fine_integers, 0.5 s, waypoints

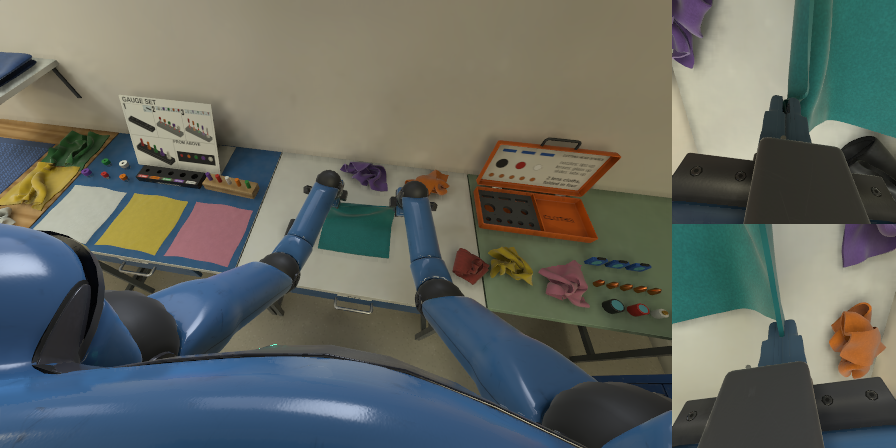R 689 -122 909, 42 5 -91, 90 10 42, 3. L 687 111 908, 42 -4 -91, -90 9 -42, 5. Base. Head 10 58. Camera 98 12 1689, 52 9 -85, 17 -98 0
68851,-12187,90859,18807,20951,4621,305,68744,11053,90834,-18841,20922,-4617,503,0,0,0,1738,10131

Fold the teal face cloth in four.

71391,-12156,88316,19181,21030,4152,289,71308,11063,88261,-19314,21002,-4140,671,-17,-18,-2,1757,10131
